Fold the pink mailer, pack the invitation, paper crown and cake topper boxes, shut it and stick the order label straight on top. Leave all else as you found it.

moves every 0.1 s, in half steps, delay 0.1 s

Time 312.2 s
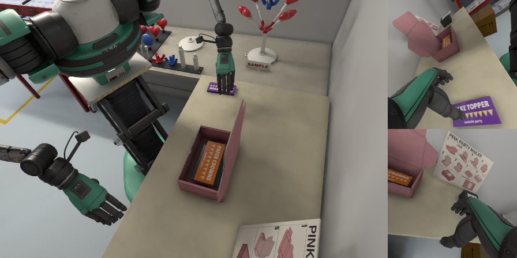C553 R423656305509599509578498438073t515503624i521591625m504591625r487591622l472593608e319583329 L510675443500600500513500599085t514503625i521403625m504403625r487403622l473404607e484573523

L506514554500536500500
L504510534500524500500
hold
hold
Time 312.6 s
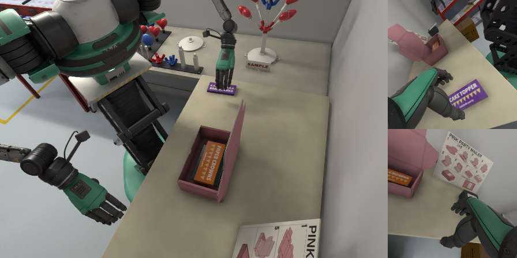C553 R423656305509599509578498438073t515503624i521591625m504591625r487591622l472593608e319583329 L510677451500600500530500595085t514503625i521403625m504403625r487403622l473404607e482575524

hold
L499522506500502500500t501498500i500504500m500503500r500502500l500502501
L498544512500506500500t501496500i500505500m500505500r500504500
L497550510
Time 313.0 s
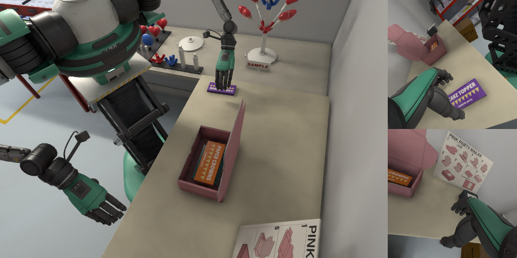C553 R423656305509599509578498438073t515503624i521591625m504591625r487591622l472593608e319583329 L510681452500600500532500595080t515501625i521407625m504405625r487405622l473406607e484577523

L498540503t500501500i500501500m500501500r500503500
L500534500t500494500i500504500m500502500
L500530500t500499500i501500500m500501500
L500520500t500496500i500502500m500502500
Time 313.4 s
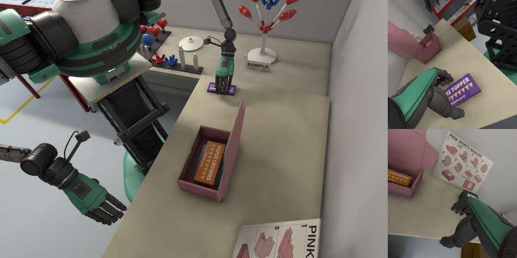C553 R423656305509599509578498438073t515503624i521591625m504591625r487591622l472593608e319583329 L510689452500600500533500594073t515497625i521410625m504408625r487407622l473406607e489579521

Lt500501500i500498500m499500500
Lm500499500
Lm500499500
hold
Lt500497500i500505500m500505500r500504500l500504502
hold
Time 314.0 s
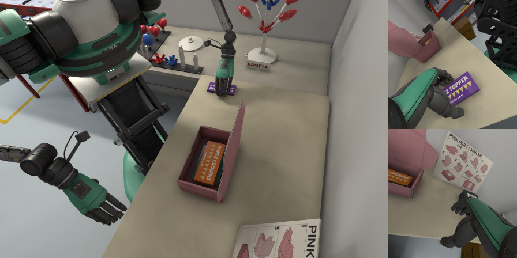C553 R423656305509599509578498438073t515503624i521591625m504591625r487591622l472593608e319583329 L510690452500600500533500594075t515498625i521408625m504408625r487408622l472406608e489580520

Li500505500m500505500r500504500l500504501
Lt500497500i500505500m500505500r500504500l500506501
Li500505500m500505500r500504500
Lt500497500i500505500m500505500r500504500l500505500
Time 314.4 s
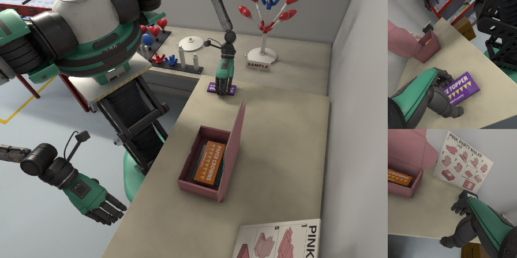C553 R423656305509599509578498438073t515503624i521591625m504591625r487591622l472593608e319583329 L510690452500600500533500594064t515494625i521415625m504415625r487413622l473414609e489580520

Lt500497500i500505500m500505500r500505500l500503500
Lt500497500i500505500m500505500r500505500l500503500
Lt500497500i500505500m500505500r500505500l500504500
Lt500501500i500501500m500505500r500505500
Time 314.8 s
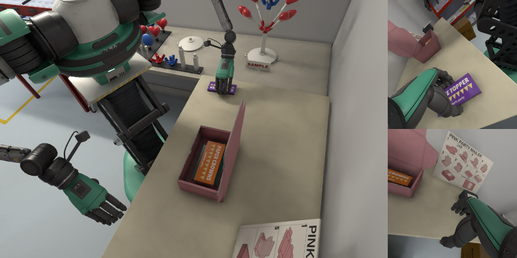C553 R423656305509599509578498438073t515503624i521591625m504591625r487591622l472593608e319583329 L510690452500600500533500594056t515492625i521421625m504421625r487419622l473418610e489580520

Lt500498500i500501500m500500499r500507500l500505500
Lt500493500i500502500
Lt500487499i500505499m500500499r500502499
Lm500502500r500503499
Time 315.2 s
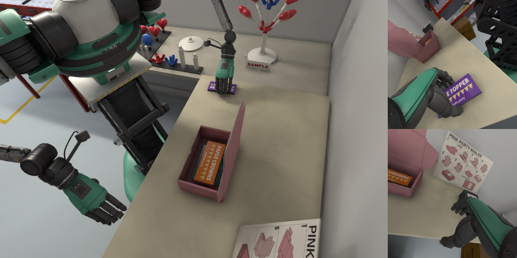C553 R423656305509599509578498438073t515503624i521591625m504591625r487591622l472593608e319583329 L510690452500600500533500594055t516492625i521422625m504422625r487424622l472424610e489580520

Li500507499m500504500l500502500
Lt499489499i500508499m500505500r501503499
Lm500504500
Ll500501500
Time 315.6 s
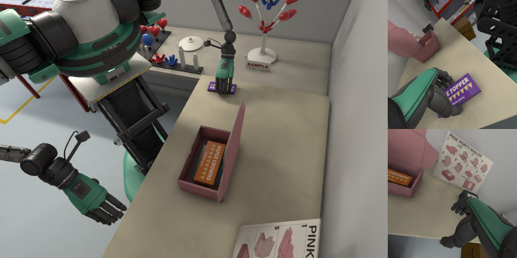C553 R423656305509599509578498438073t515503624i521591625m504591625r487591622l472593608e319583329 L510690452500600500533500594053t516491624i521423625m504423625r487424621l472425610e489580520

Li500506500r500502500
L500496500
L500476500
L499454497
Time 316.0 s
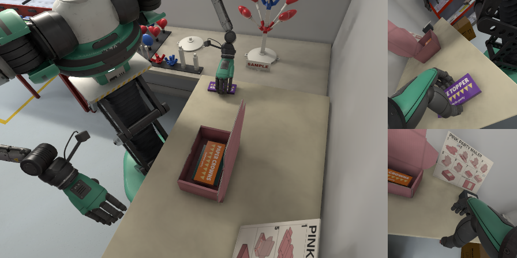C553 R423656305509599509578498438073t515503624i521591625m504591625r487591622l472593608e319583329 L510689452500600500533500594053t515491624i521423626m504423625r487424622l472426610e488579521

L499446490501494498500
L499452477503488499500
L499464461505478498500
L501474445506468497500
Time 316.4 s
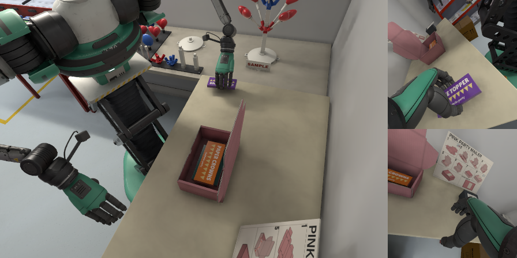C553 R423656305509599509578498438073t515503624i521591625m504591625r487591622l472593608e319583329 L510679449501600501528499596053t515491624i521423626m504423625r487424622l472426610e485575523

L499480440506464497500
L498482439505466496500e527492481
L495482440505468496500e527502481
L495482440504468497500e521518487
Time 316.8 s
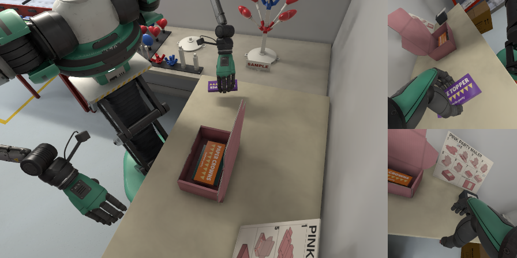C553 R423656305509599509578498438073t515503624i521591625m504591625r487591622l472593608e319583329 L510676437503600506505494600053t515491624i521423626m504423625r487424622l472426610e490573519

L497484441505466498500
L498484439506462497500
L498484439505460496500
L497484441500460496500
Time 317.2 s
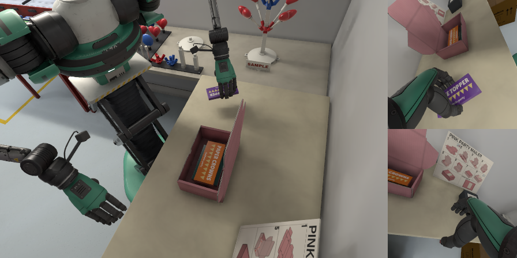C553 R423656305509599509578498438073t515503624i521591625m504591625r487591622l472593608e319583329 L509672425503599511480490597053t515491624i521423626m504423625r487424622l472426610e496579515

L496484442497460498500t501488499m500503499
L494484441495460497500
L493486443495460497500
L492486445495462497500
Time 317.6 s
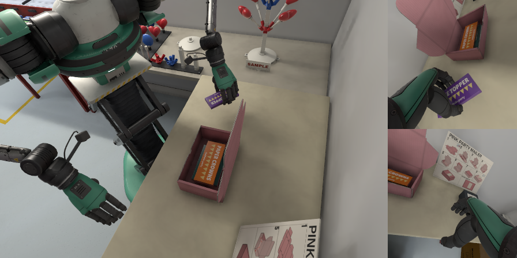C553 R423656305509599509578498438073t515503624i521591625m504591625r487591622l472593608e319583329 L508669413503599510454493589052t516490624i521423626m504423625r487424622l472426610e505584506

L493486443494462499500
L491486442494462499500
L488488436496462500500
L485490429496462500500e543526398
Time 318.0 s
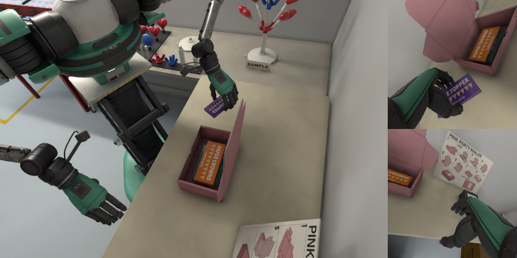C553 R423656305509599509578498438073t515503624i521591625m504591625r487591622l472593608e319583329 L507667402502600506432497573052t516490624i521423626m504423625r487424622l472426610e513589492

L481494420496462500500e539528382
L477496411496462500500e530532370
L473496405495462502500e517534367
L471498401493464501500e504534367
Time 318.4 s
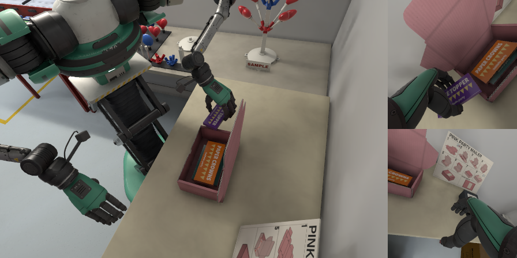C553 R423656305509599509578498438073t515503624i521591625m504591625r487591622l472593608e319583329 L503666385501600503415499553052t516490624i521423626m504423625r487424622l472426610e520595467

L467500399495472502500t499488499m500504499e492530372
L467502396497482501500e480526376
L468500395498488499500e472522383
L466500394498490499500e463518390
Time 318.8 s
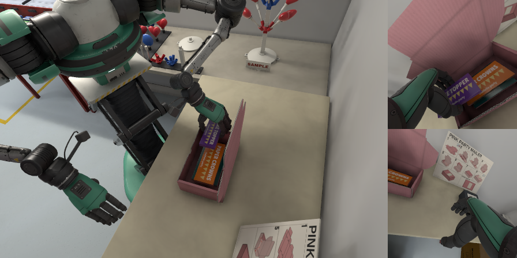C553 R423656305509599509578498438073t515503624i521591625m504591625r487591622l472593608e319583329 L497666364500600500407500537052t516490624i521423626m504423625r487424622l472426610e516600442

L471502413500494500500
L484500452
L496500486
hold
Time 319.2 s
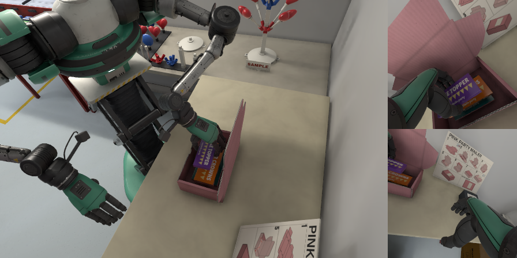C553 R423656305509599509578498438073t515503624i521591625m504591625r487591622l472593608e319583329 L492666349500600501406500533052t516490624i521423626m504423625r487424622l472426610e512602430

hold
L505528498
L508556493
L507566495
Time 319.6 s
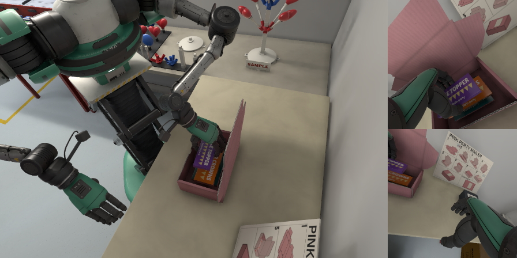C553 R423656305509599509578498438073t515503624i521591625m504591625r487591622l472593608e319583329 L493670349500600500406500533052t516490624i521423626m504423625r487424622l472426610e511605430

L505552498
L502540501e493512496
L499530502e496506495
L500518500
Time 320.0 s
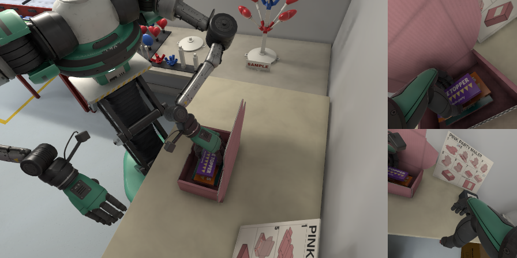C553 R423656305509599509578498438073t515503624i521591625m504591625r487591622l472593608e319583329 L494680349500600500406500533052t516490624i521423626m504423625r487424622l472426610e509608430

L500506500
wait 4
Lt499494500i500503500m500502500r500501500
Lt500501500i500501500m500501500r500501500
Li500499500m500499500r500499500l500499500
Lt500501500i500498500m500498500r500498500l500498500
Lt500501500i500497500m500497500r500497500l500497500
Lt500502500i500497500m500497500r500497500l500496500
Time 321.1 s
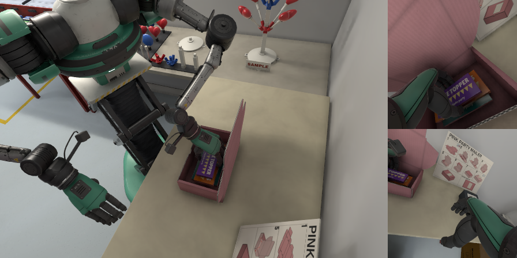C553 R423656305509599509578498438073t515503624i521591625m504591625r487591622l472593608e319583329 L494681349500600500406500533057t516493624i521421626m504421625r487422622l472424610e509608429

Lt500506500i500488500m500491500r500489500l500488500
Lt499504500i500491500m500491500l500486499
Lt499500500
hold
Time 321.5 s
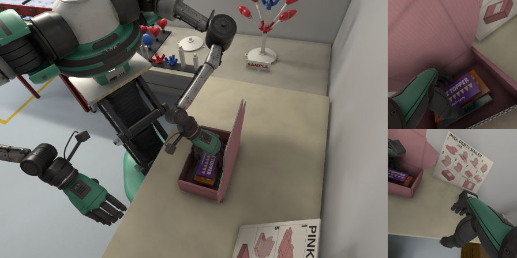C553 R423656305509599509578498438073t515503624i521591625m504591625r487591622l472593608e319583329 L494681349500600500406500533071t515497624i521411626m504412625r487412622l472410609e509608430

L499490502
L497474501
L495448504
L491422511
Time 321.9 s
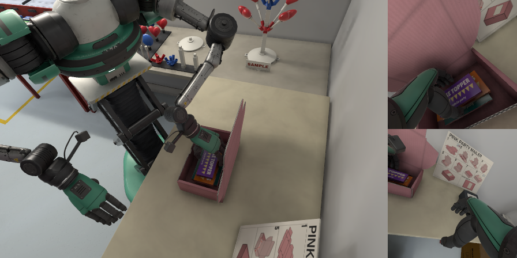C553 R423656305509599509578498438073t515503624i521591625m504591625r487591622l472593608e319583329 L493677349500600500406500533069t515496624i521411626m504412625r487411622l472409609e510606430

L488416530
L486428558e527468538
L489452560
L493476537
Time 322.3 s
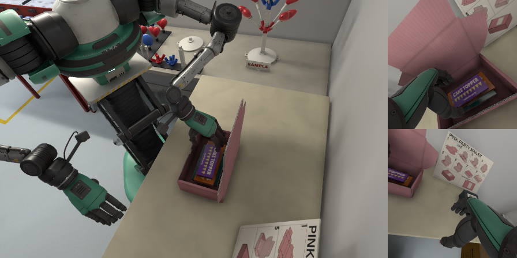C553 R423656305509599509578498438073t515503624i521591625m504591625r487591622l472593608e319583329 L491662358500600500406500533069t515496624i521411626m504411625r487411622l472409609e515601437

hold
hold
hold
hold
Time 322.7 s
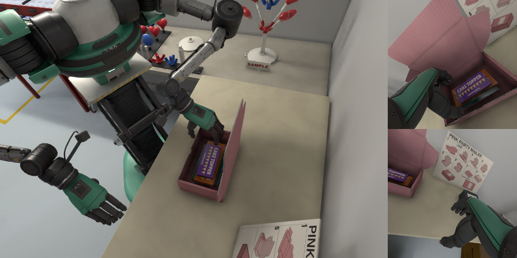C553 R423656305509599509578498438073t515503624i521591625m504591625r487591622l472593608e319583329 L490661359500600500406500533069t515496624i521411626m504411625r487411622l472409609e515600437

hold
B500498504
B500492514
B500484530
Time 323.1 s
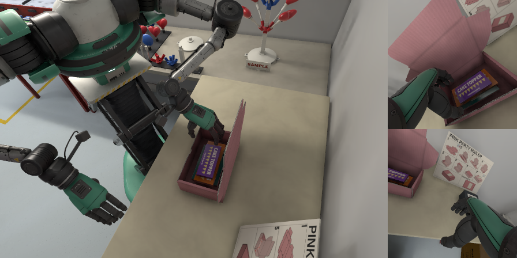C553 R424656305509599509579498439073t515503624i521591625m504591625r487591622l472593608e319583327 L491661360500600500405500532069t515496624i521411626m504411625r487411622l472409609e514600438

B501475546
B501468559
L497498496 B502462568
B502459575
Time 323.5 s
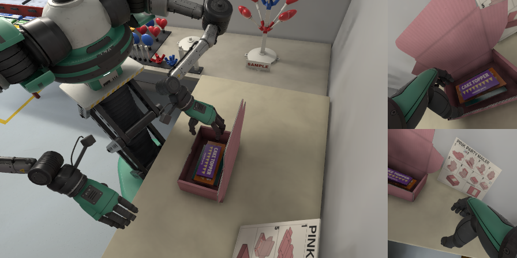C553 R434656301508599511588498452073t515503624i521591625m504591625r487591622l472593608e327583307 L491661365500600500401500517069t515496624i521411626m504411625r487411622l472409609e503600446

B503458577
B502459575
B502463569
B502468561
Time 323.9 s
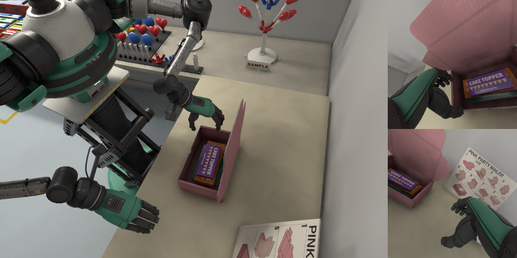C553 R449656297505599512596498471073t515503624i521591625m504591625r487591622l472593608e343583281 L491661372500600500400500496069t515496624i521411626m504411625r487411622l472409609e486600454

B501475548
B500482533
B500491516
hold
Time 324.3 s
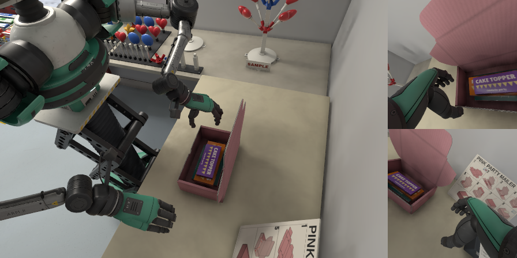C553 R456656297504599513598498481073t515503624i521591625m504591625r487591622l472593608e353583270 L491661376500600500401500486069t515496624i521411626m504411625r487411622l472409609e477600457

hold
R518494496511504497500t500502500i500498500m500498500r500499500l501495501 L519492524487506502500t500497500m500502500r500502500l500503501 B500500500
R532490488523508492500t500507500i500492500m500493500r500493500l501490501 L536484543475512504500t500492500i500506499m500507500r500507500l500508501
R542486482528510491500t500512500i500487500m500488500r500489500l500486501 L545478555468516507500t500487500i500510499m500512500r500512500l500512500
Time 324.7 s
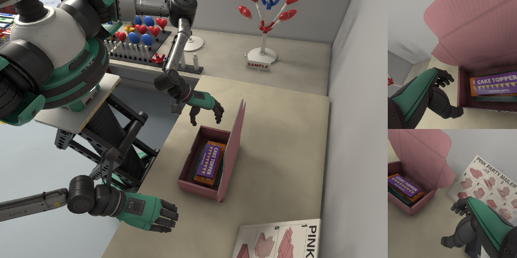C553 R460655296507598520598498479068t515505624i521588625m504588625r488589622l473587609e354583270 L494660380498600492401498490065t515493624i521412626m504414625r487414622l472413610e475599466

R541486484528510491500t500512500i500487500m500488500r500489500l500488500 L545478555467518506500t500488500i500511500m500512500r500512500l500510500
R543486485526510490500t500511500i500488500m500488500r500488500l500489500 L545478555467516506500t500489500i500513500m500512500r500512500l500509499
R541488484526510490500t500510500i500493500m500489500r500488500l500495500 L546478553467516506500t500491500i500511500m500505500r500505500l500504500
R541488484529510489500t500509500i500495500m500495500r500495500l500496500 L546478549467516506500t500498500i500505500m500505500r500505500l500504500
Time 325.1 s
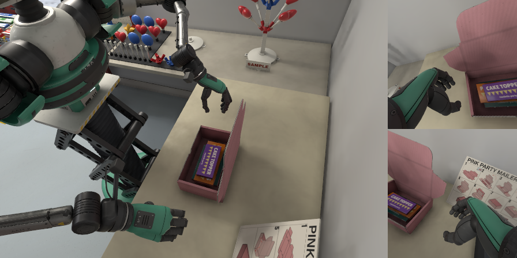C553 R468652294515592537596496471039t515519624i521572625m504573625r487574622l473573609e359582269 L503656390491595471400492503036t515479624i521428625m504428625r487428622l472425609e466595488

R541488484529510489500t500503500i500496500m500496500r500496500 L549480544468516505500t500497500i500503500l500503500
R541488484528510491500t500503500 L550480537466512504500t500498499m500501500
R541488484528510491500t501505499i500497500m500497500 L553482532465506501500t501488498i500506499m500503500
R541490484528510491500t500502500i500499500m500499500 L553482528463502500500t500498500i500501500m500501500
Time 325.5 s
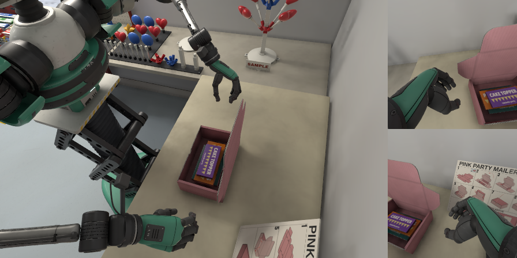C553 R477650291523581553593497464029t515524624i521568625m504569625r488570622l473571609e364582268 L513652397485586451401491514028t515474624i521432625m504430625r487430622l472428609e457591499

R541490484528512491500 L554484521463500497500t501492498i500504499m500503499
R541488484529512489500i500501500m500501500 L555482517463498497500t499505501i500498501m500499500e494492506
R540488486527512488500 L552486513464498498500
R535490490524510490500 L550486510467498497500m500499501
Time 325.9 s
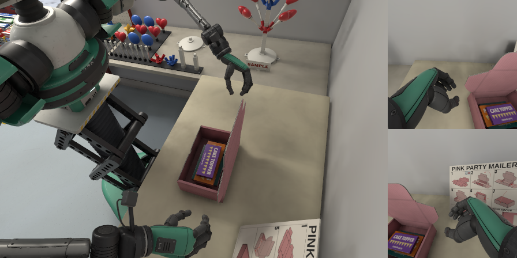C553 R486647289533568566590498456029t515525624i521569625m504569625r488570622l473571609e369585268 L523648400486571431401496515026t515473624i521432625m504431625r487430622l472428609e455590501

R531492497523508492500 L544490507469500498500
R529494509519506495500 L533490494476498498500
R530496537511504497500 L513492464485498498500
R526496551e520508502 L492494445491500500500
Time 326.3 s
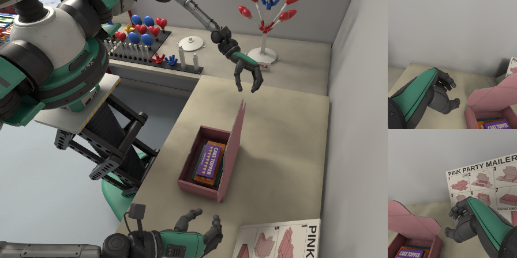C553 R492646291539558572588500452029t515525624i521569625m504569625r488570622l473571609e374588269 L530646398488559420401500515029t515475624i521432626m504431625r487430622l472428609e457592499

R516498537 L490498460
hold
R499498502
hold
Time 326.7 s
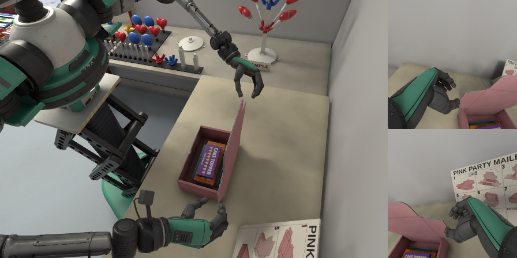C553 R495645296539558572588500452029t515525624i521569625m504569625r488570622l473571609e375589269 L529646392488557419401500515029t515475624i521432626m504431625r487430622l472428609e459592496

hold
hold
R506502515 L494502483
R511502529 L487504465
R514502540 L484504454500502500500
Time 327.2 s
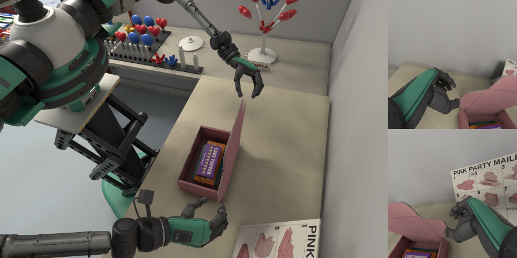C553 R495646298539558572588500452029t515525624i521569625m504569625r488570622l473571609e377589269 L528646390487557419401500515029t515475624i521432626m504431625r487430622l472428609e460593495

R513504537500502500500 L488504456
R514504540 L488502456
R513504537 L486504460
R509502525 L491502475
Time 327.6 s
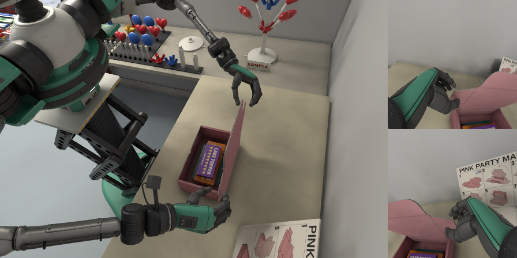C553 R498646306540558571587500451029t515525624i521569625m504569625r488570622l473571609e382585269 L526647381487557419401500516029t515475624i521432626m504431625r487430622l472428609e461599492

hold
hold
hold
hold
Rt500505500i500495500m500495500r500494500l500495500 Lt500495500i500506500m500505500r500505500l500505500
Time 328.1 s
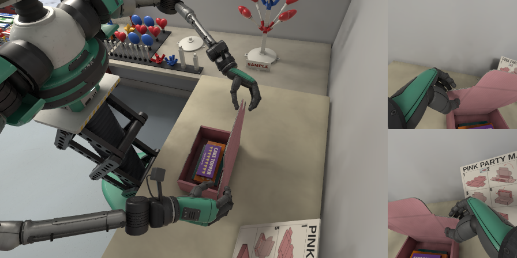C553 R499647308540558571587500451029t515525624i521569625m504569625r488570622l473571609e383584269 L525647379487557419401500516029t515475624i521432626m504431625r487430622l472428609e461600491

hold
Rt500505500i500495500m500495500r500494500l500495500 Lt500495500i500507500m500506500r500505500l500505500
Rt500505500i500495500m500495500r500494500l500495500 Lt500496500i500507500m500506500r500505500l500505500
Rt500504500i500495500m500495500r500494500l500495500 Lt500496500i500506500m500506500r500505500l500505500
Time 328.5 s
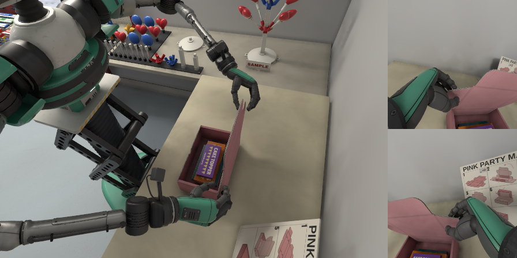C553 R499647308540558571587500451017t515531625i521563625m504563625r487563622l473565609e383584269 L525647379487557419401500516016t515470624i521439626m504438626r487436622l472434609e461600491

Rt500505500i500495500m500495500r500494500l500495500 Lt500496500i500507500m500506500r500505500l500505500
Rt500505500i500495500m500495500r500494499l500495500 Lt500496500i500507500m500506500r500505500l500505500
Rt500505500i500495500m500495500r500499499l500495500 Lt500496500i500506499m500506499r500505500l500505500
Rt500505500i500495500m500495500l500495500 Lt500496500m500506500r500506500l501505500
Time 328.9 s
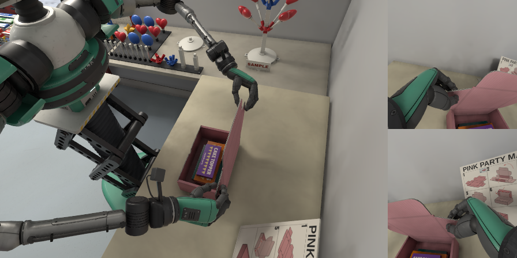C553 R499647308540558571587500451005t515537625i521557626m504557625r487557622l473559609e383584269 L525647379487557419401500516003t515465624i521448626m504446626r487443622l472441609e461600491

Rt500505500i500494500m500495500l500495500 Lt500495500m500504500r500506500l501505500
Rt500501500i500497500m500499500l500495500 Lt500496499i499503499m500501499r500507500l500507500
Rt501509497i500496498m500498498l500496500 Lt501487496i499507498m501502498r500503499l500507500
Rt502517493i499493496m500496497r500499500 Lt502479491i499511496m501504497r501504498
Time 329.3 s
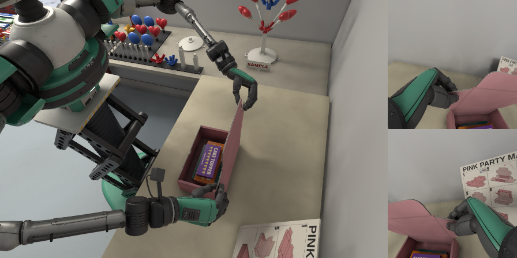C553 R499647308540558571587500451000t515539625i521553626m504555626r487558621l473553609e383584269 L525647379487557419401500516000t515464625i521450625m504448625r487447623l472448609e461600491

Rt503523490i499490495m500494497r500498499 Lt503477490i499511495m501505497r501505498
Rt502520491i499489495m501493497 Lt503477490i499513494m500506497r501505498
Rt502520491i499487494m501492496l500499500
Lt502478491i498513495
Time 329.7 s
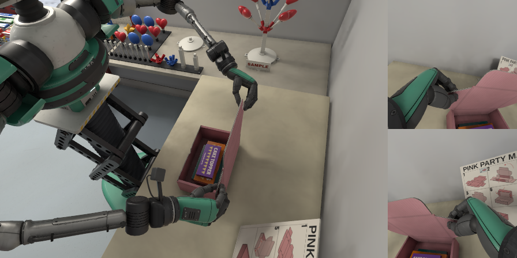C553 R499647308540558571587500451000t515541624i521553625m504555625r487557621l473552609e384584269 L525647379487557419401500516000t516462624i524451625m504449624r487448622l472451609e461600491

Ri499488495l500499500 Li496512495m500505498
hold
hold
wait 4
Re496512500
